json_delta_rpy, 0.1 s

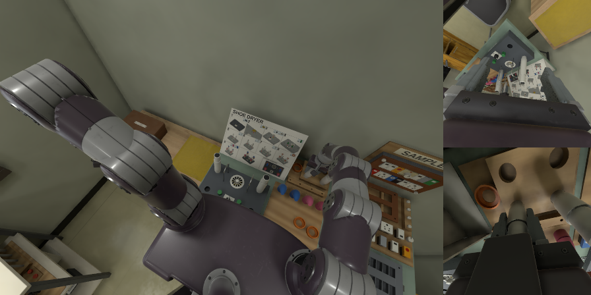R 579 -225 82, 1 0 -100, -8 -100 0, 35. L 145 436 353, 25 -37 -90, 82 57 -1, 94. Base. Camera 4 32 976, 47 24 -85, 45 -89 0

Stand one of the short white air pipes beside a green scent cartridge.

{"right": {"position": {"x": 0.1, "y": -0.1, "z": 6.4}, "grip": 0.00}}
